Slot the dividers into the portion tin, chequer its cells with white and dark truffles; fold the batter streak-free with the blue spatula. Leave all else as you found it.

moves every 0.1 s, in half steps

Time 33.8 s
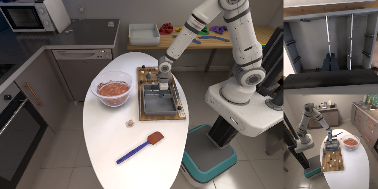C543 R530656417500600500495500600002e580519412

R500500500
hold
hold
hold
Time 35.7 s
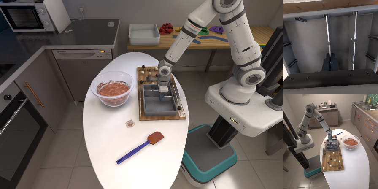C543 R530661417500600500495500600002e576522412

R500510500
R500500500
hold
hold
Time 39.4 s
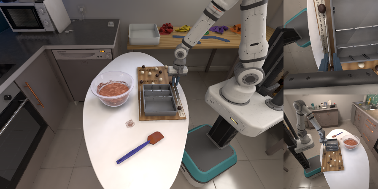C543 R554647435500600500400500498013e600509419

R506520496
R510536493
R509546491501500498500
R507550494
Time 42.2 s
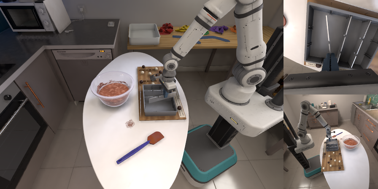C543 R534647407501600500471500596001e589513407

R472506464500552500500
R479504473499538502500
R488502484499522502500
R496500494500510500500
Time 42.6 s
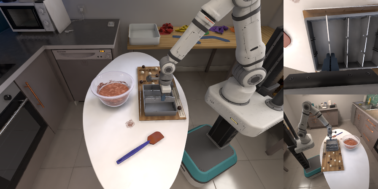C543 R531648402500600500495500600001e586515404

R498500499500504500500
hold
hold
hold
R503500499
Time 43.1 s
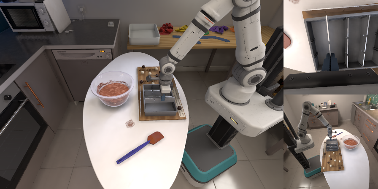C543 R530648402500600500496500600001e585515404

R505502498
R503506497
R501508498
R500510500
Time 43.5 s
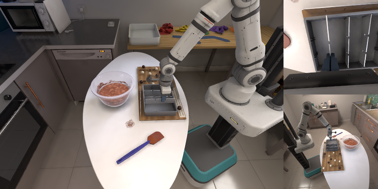C543 R531650401500600500496500600001e585516404

R502510501
R502512501
R500512500
R500510500
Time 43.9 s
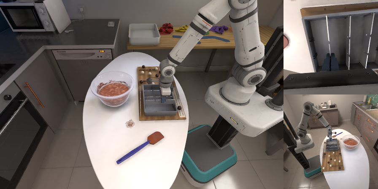C543 R531652401500600500496500600001e583517404

R500510500
R500510500
R500510500
R500510500
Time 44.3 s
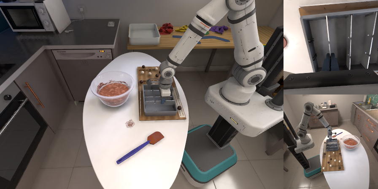C543 R531654401500600500496500600001e581518404

R500510500
R500510500
R500510500
R500510500
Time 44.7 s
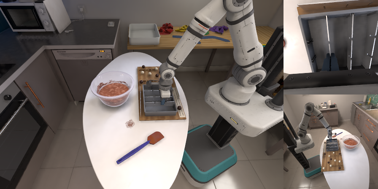C543 R531657401500600500496500600001e580519404

R500510500
R500510500501500503500
R500510500
R500510500
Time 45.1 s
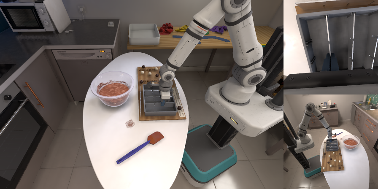C543 R531659401499600500496500600001e578520403

R500510500
R500510500
R502508501
R500500500
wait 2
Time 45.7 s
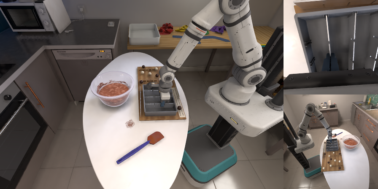C543 R531660401499600500496500600001e577521403

hold
hold
hold
R502500501500500500515
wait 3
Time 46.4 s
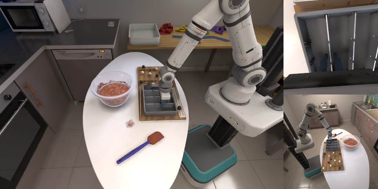C543 R531660401499600500496500600016e577521403

R500498500
R500486500
R500472500
R503446503
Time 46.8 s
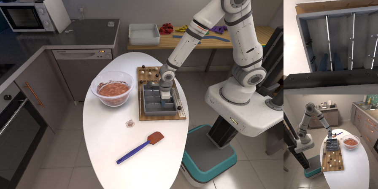C543 R531657401499600500496500600016e579519403

R509424510501502498500
R517432521500520500500
R527462532500544500500
R534488541499558497500
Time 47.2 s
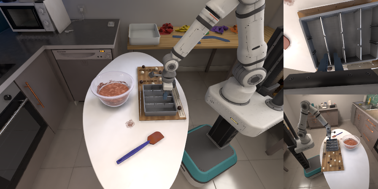C543 R534645405499600500510500599016e590513406

R538498547501562498500
R544500550500562500500
R545502551500562500500
R544502550500562500500
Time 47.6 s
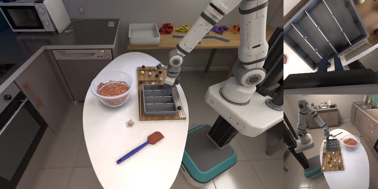C543 R543645415500600500552500586016e595510410

R544502550501562498500
R544500550501562498500
R543500552501562498500
R544502550503562499500
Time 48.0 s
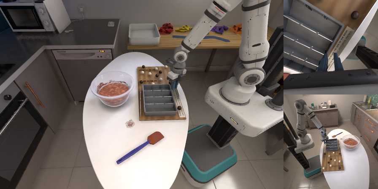C543 R552646426500600499584500555016e600509415

R544502550503562499500
R541500546500558500500
R536500542500552500500
R526502531500538500500
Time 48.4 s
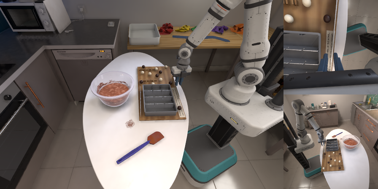C543 R560646435500600499599500516016e604508418

R518502519501524498500
R509500510501512498500
hold
hold
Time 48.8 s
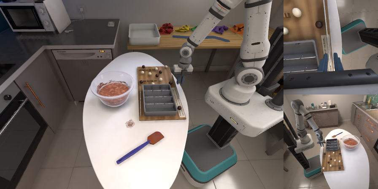C543 R562646438501600499600499505016e605507420

hold
R497510501502500501500
R495520502
R493538501499502502500
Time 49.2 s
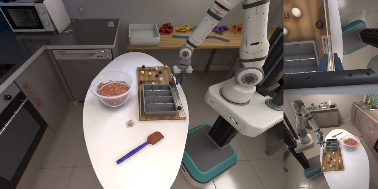C543 R562649438500600500600499504016e603508420

R492548503501502503500
R497552503
R497548501
R500536500
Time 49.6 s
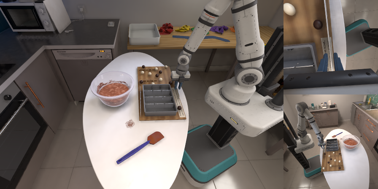C543 R561659439500600501600500504016e593513425

R500522500
R500510500
hold
hold
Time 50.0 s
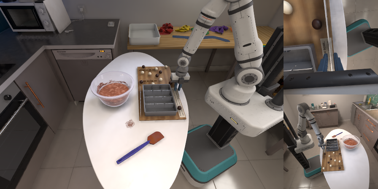C543 R561661439500600501600500504016e590515426

R500498500500500500484
hold
hold
hold
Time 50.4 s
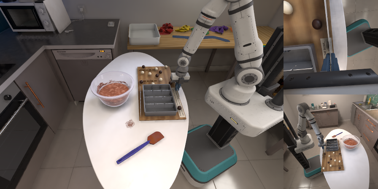C543 R561661439500600501600500504002e590515426

R500498500
R500488500
R500470500
R500444500
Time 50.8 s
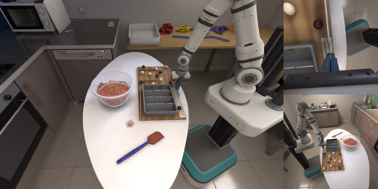C543 R561657439500600501600500504001e592514425

R497424497
R482428477
R462450453
R445480432
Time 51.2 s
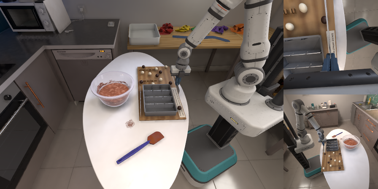C543 R556644432499600501600501504001e603508417

R435502423
R435512419
R435514419
R438512422
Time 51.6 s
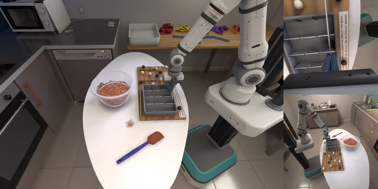C543 R542646416500600501600500504001e595510411

R441512430
R455510448
R473506466
R488502484
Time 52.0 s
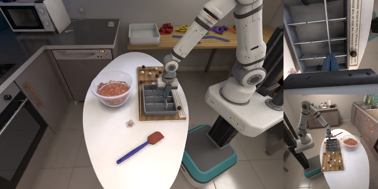C543 R535648406500600501600500504001e588514406

hold
hold
hold
R500498500500498500500
R501500498
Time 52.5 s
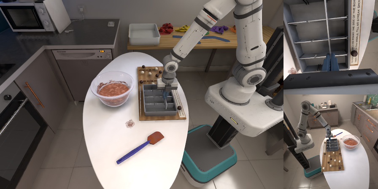C543 R534648406500600500600500504001e588514406

R502502496500498500500
R502506496
R501510498
R501512498
